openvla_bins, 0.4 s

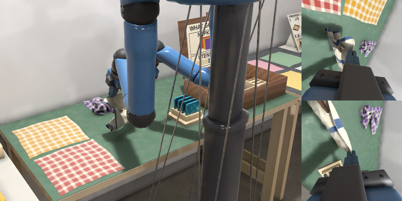R -34 -81 1762, -26 65 71, -53 -71 46, 3. L -172 -31 1654, -27 64 72, -52 -72 45, 2. Base. Camera 1678, -1 -91 -42

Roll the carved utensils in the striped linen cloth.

113 122 146 124 129 125 9 119 122 141 128 128 128 8 128 128 128
